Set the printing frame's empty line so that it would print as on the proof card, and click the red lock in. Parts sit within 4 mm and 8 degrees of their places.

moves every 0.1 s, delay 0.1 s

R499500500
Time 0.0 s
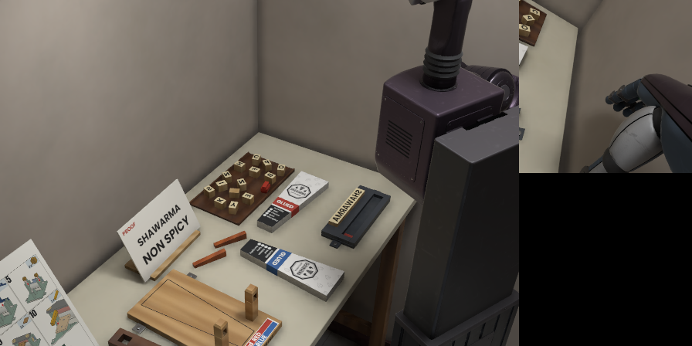C537 R599729620500600500447500585081t513490603i518589604m503590605r489590602l476588586e673698576

B502505506
B508517519
B514532537
B519543550
B520547556
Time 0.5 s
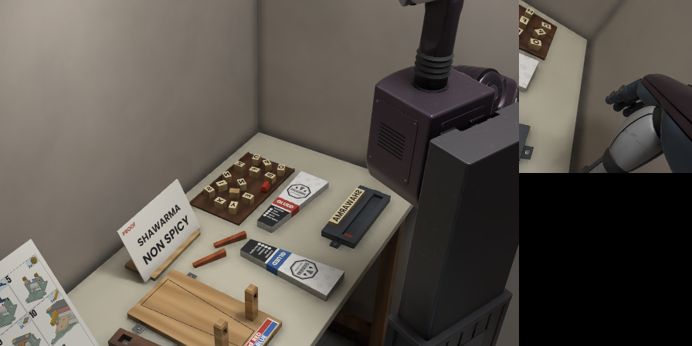C537 R584729620499600500441500581081t513490603i518589604m503590605r489590602l476588586e663698580

B518543550
B513531535
B506514516
hold
hold
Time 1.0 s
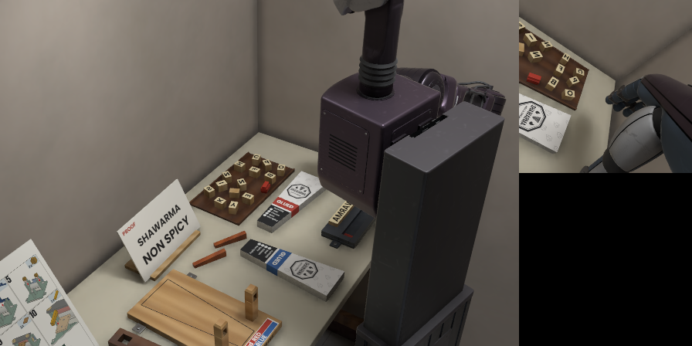C537 R550729614501600500432500573081t513490603i518589604m503590605r489590602l476588586e633698586

hold
hold
hold
R497499498
hold
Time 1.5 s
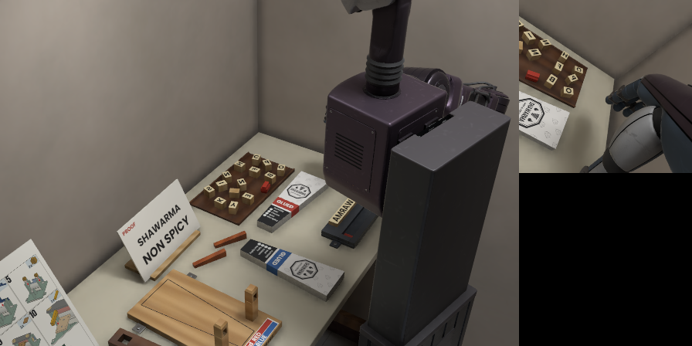C537 R551729615500600500432500573081t513490603i518589604m503590605r489590602l476588586e633698586

hold
hold
hold
Rm500499500
Ri498500500m500487500r500493501l500499501
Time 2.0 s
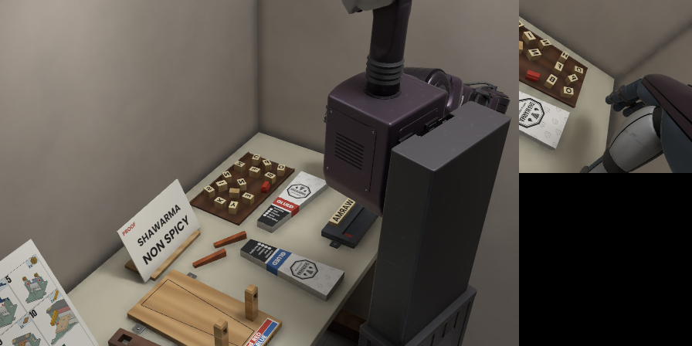C537 R552729615500600500432500573081t513490603i518589604m503590605r489590602l476588586e633698586

Ri497500500m500460488r500468497l501483506
Ri496500500m501453471r501447476l505456499
Ri497500500m502463460r502453458l506447476
Ri498500500m502483468r502474460l504463460
Rr500495476
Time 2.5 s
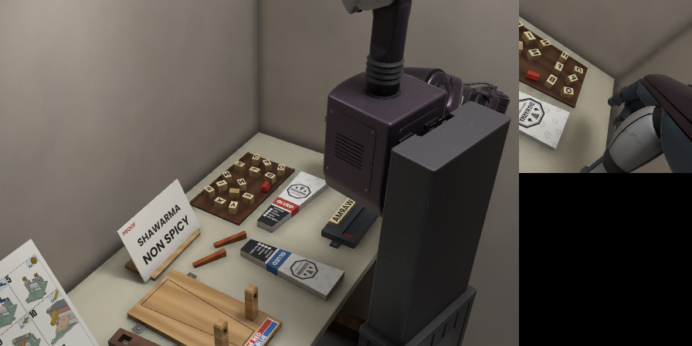C537 R552729615500600500432500573062t513490603i514589604m505539573r491535573l482537577e633698586

Rr500499493l500500484
Rr500500495l501501495
R500500501496500500500t500511501i500488501m500500499e502493503
R501499504490501501500e504481509
R502498507485502501500t500513501i500488501e506473513
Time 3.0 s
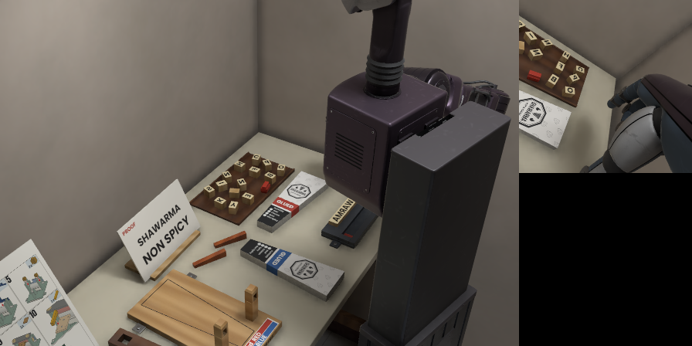C537 R552729615500600497432502573052t513494604i513582605m505537563r491533556l482533551e633697586

R503498507483502502500t500512500i500488500e504468514
R502497507482502502500t500512500i500488500e502473512
R502498507482502502500t500507500i500493500l500500499e499481510
R502498507482502501500t502525496i502476496m500500498r500500498l500500498
R502499507483502501500t500502500i500499500m499500500r500501500l500499500
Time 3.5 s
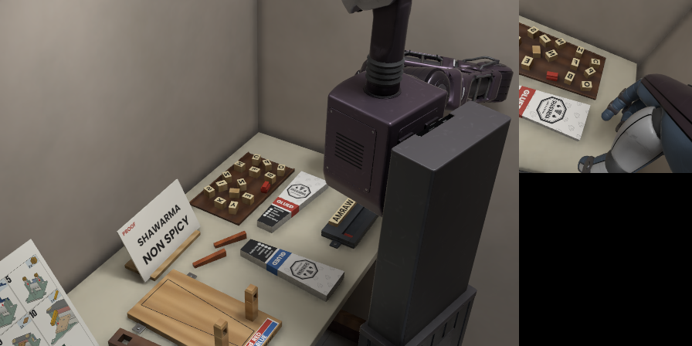C537 R554728618496594467434522572028t513511605i513566605m505537562r492533556l482533550e634684593

R502498507483502501500t500501500i500497500m500500501
R502498506482502502500t499492501i499510501m500500501l500500501
R502498506482502501500i499505500e493494509
R503499506482502501500e492495509
R502499506487502501500t500499500e493497507
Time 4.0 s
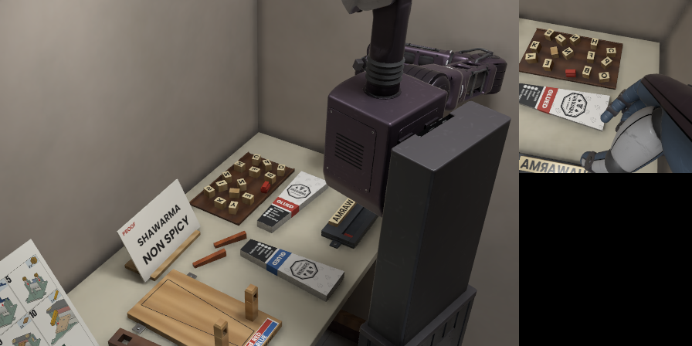C537 R555727621493580440436542564024t513514604i513564605m505537563r492534556l482533550e631681597

R500500502493501501500e496501503
hold
hold
hold
hold
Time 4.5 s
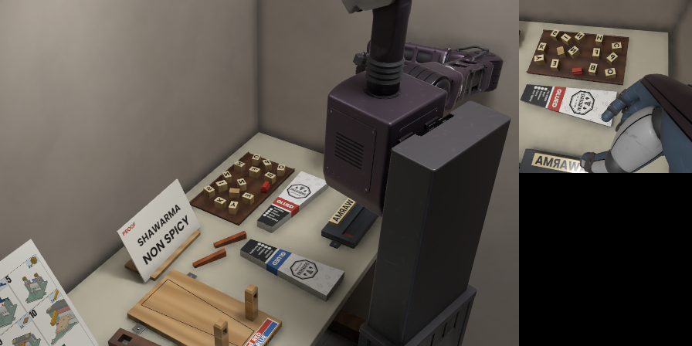C537 R555726622491574433436547560025t513514604i513565605m505537563r492534556l482533550e630680599

hold
hold
R499499499
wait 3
R499500499 B501501505
B505503518
B509506536
B513509553
B515511563
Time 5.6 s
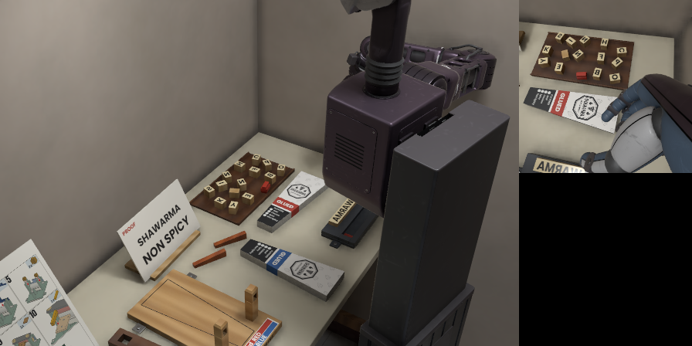C537 R549726621494574433433547558025t513514604i513565605m505537563r492534556l482533550e623680602

R497500500500500499500 B516512563
B515510557
B511508542
B506504524
hold
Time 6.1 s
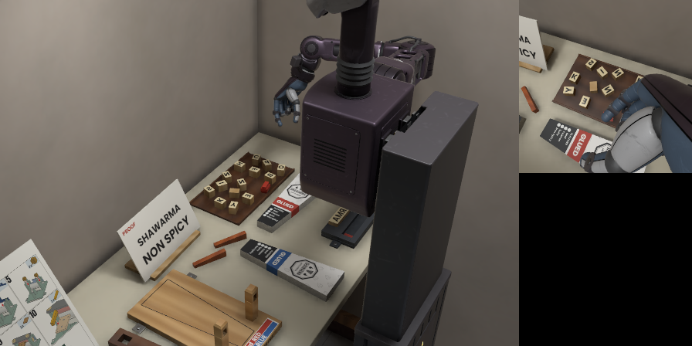C537 R514726618509574433423548543025t513514604i513565605m505537563r492534556l482533550e593680614

hold
hold
hold
hold
R498499499
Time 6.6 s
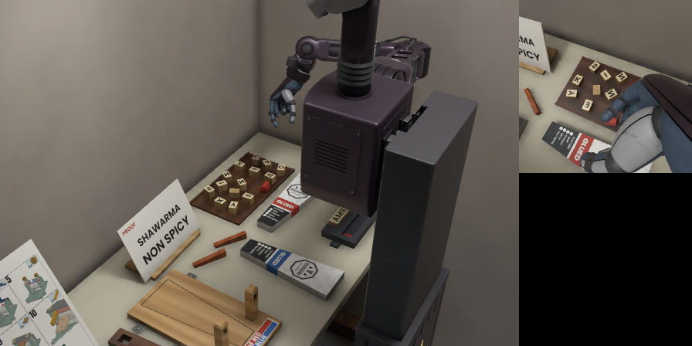C537 R513726617509574433423548542025t513514604i513565605m505537563r492534556l482533550e591680614

R500494499e500494500
R500486499e500486500
R500478499e500478500
R499476499e500476500
R499477499e500477500
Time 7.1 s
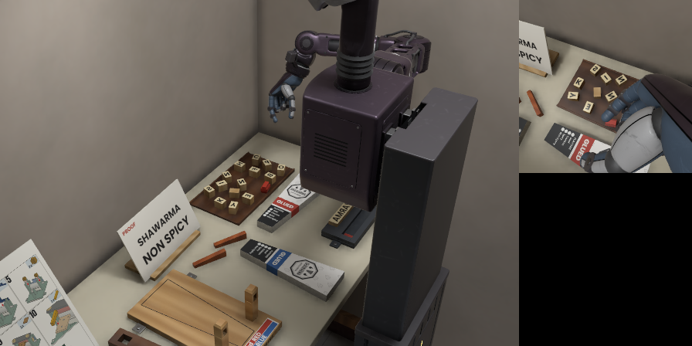C537 R513722617509574433423548542025t513514604i513565605m505537563r492534556l482533550e591676614

R499485499e500484500
Re500493500
R500499499
hold
hold
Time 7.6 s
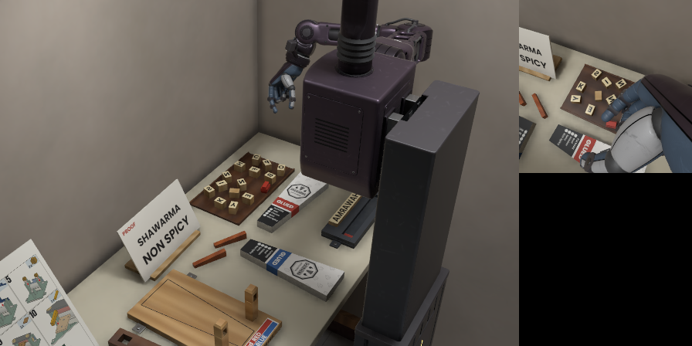C537 R513715617509574433423548542025t513514604i513565605m505537563r492534556l482533550e591669614

hold
R493512500505504501500
R487525501510507501500
R484535501513510501500
R482537502514511501500
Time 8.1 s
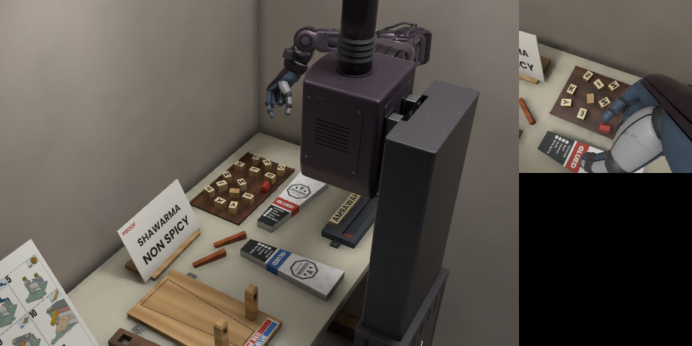C537 R510722618505579439425543550025t513514604i513565605m505537563r492534556l482533550e590671614

R482538502514511501500
R481538502514510501500
R481539502515510500500
R482538502515511499500
R482538502515511498500
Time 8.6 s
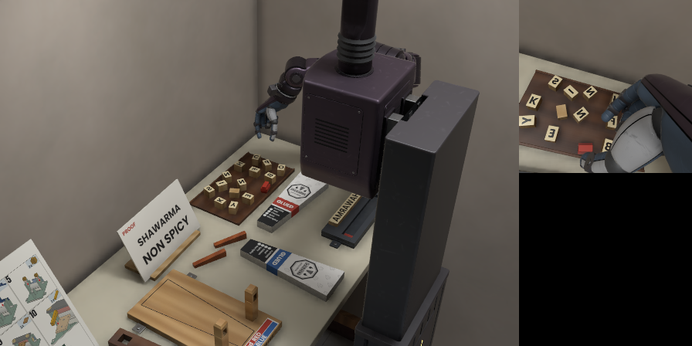C537 R501741620495591460436528571025t513514604i513565605m505537563r492534556l482533550e586686610

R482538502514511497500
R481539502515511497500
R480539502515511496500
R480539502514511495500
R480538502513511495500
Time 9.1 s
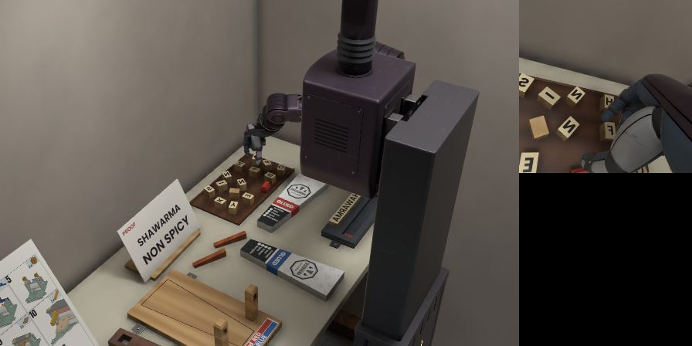C537 R491760622494598484451512586025t513514604i513565605m505537563r492534556l482533550e574704601

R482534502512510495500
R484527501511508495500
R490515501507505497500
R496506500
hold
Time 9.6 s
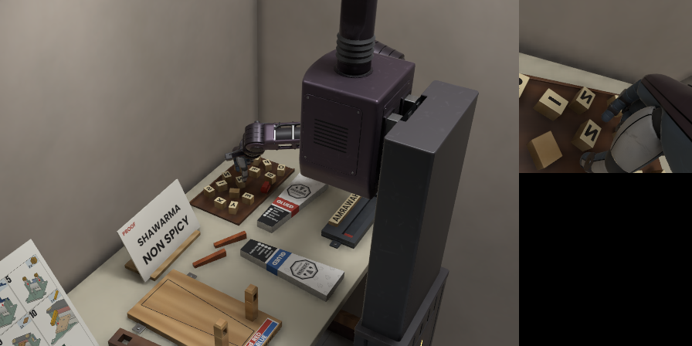C537 R484774623500600500463500593025t513514604i513565605m505537563r492534556l482533550e559715591

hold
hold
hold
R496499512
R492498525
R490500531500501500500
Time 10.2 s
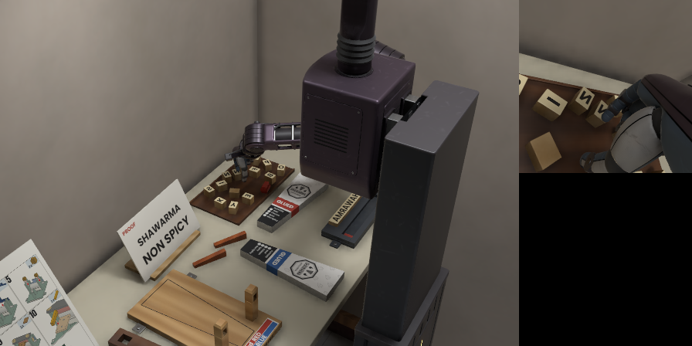C537 R484774625500600500463500593025t513514604i513565605m505537563r492534556l482533550e558715591

R490502527
R494501517
hold
R500499500
hold
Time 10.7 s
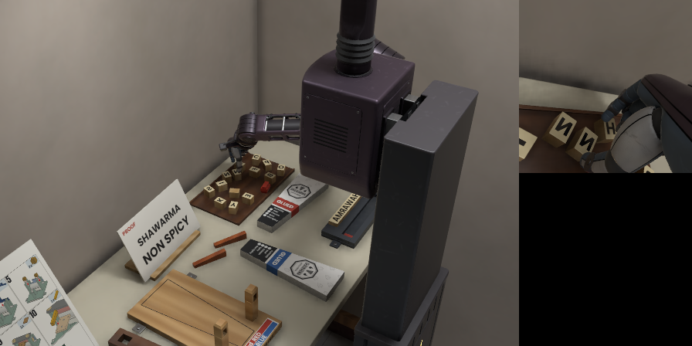C537 R480774636500600500464500593025t513514604i513565605m505537563r492534556l482533550e552712594

hold
R500508499500500499500
R500516499
R500518499
R500513499
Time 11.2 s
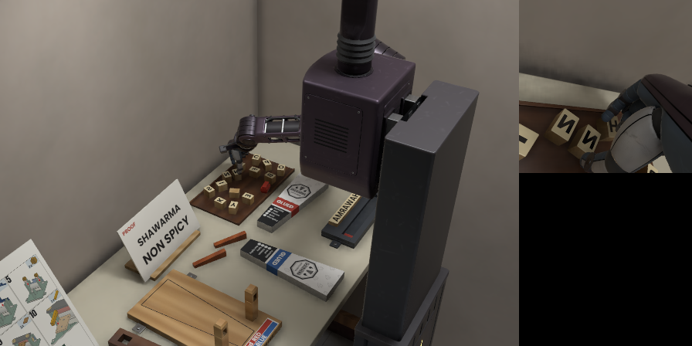C537 R480777636501600500464500593025t513514604i513565605m505537563r492534556l482533550e550713593

R500506499
hold
hold
hold
R500501499t500505500i500496500
hold
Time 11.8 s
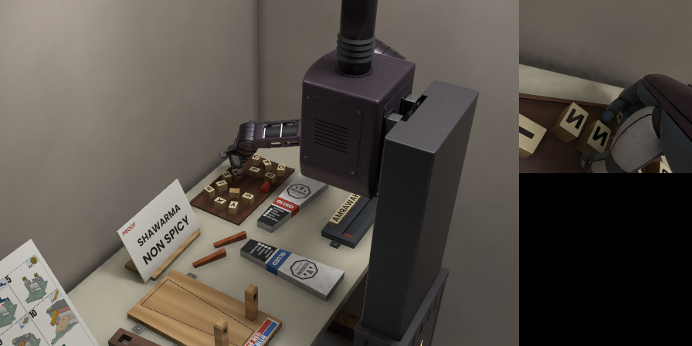C537 R480781636501600500464500593025t513514604i513565605m505537563r492534556l482533550e549714592

R500501499t500505500i500496500
Rt500504500i500496500
Rt500504500i500496500
R500497499t500504500i500496500
R500490499t500504500i500496500
R502482499t500503499i500497499
